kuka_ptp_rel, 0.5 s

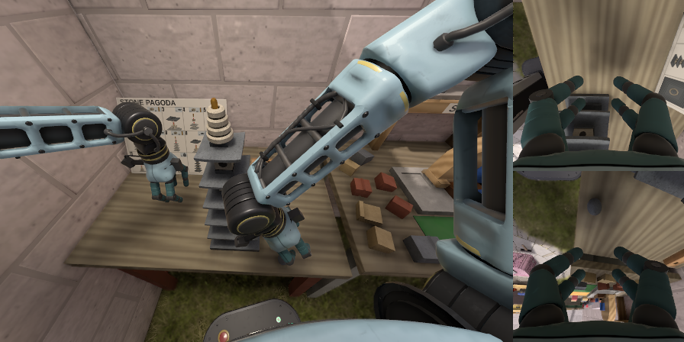R joints 143 9 -125 135 125 -72 91, 266 -142 845, 1 -48 -88, 100 3 0, 41, tips 18 -29 131, 19 29 131, -19 28 131, -19 -28 131. L joints 124 32 -127 101 -63 69 39, 473 140 849, 0 0 -100, 96 -27 0, 40, tips 18 28 131, 19 -28 131, -19 -28 131, -19 28 131. Torso joints 553. Base. Camera 130 -18 1252, 66 -16 -73, -23 -97 0

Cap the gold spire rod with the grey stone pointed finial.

R: PTP_REL {A1 -6.73, A2 -7.72, A3 -5.46, A4 -1.48, A5 -7.06, A6 7.65, A7 6.50}
R: GRIP(41.2)
L: PTP_REL {A1 0.08, A2 0.02, A3 0.02, A4 0.09, A5 0.01, A6 0.03, A7 0.06}
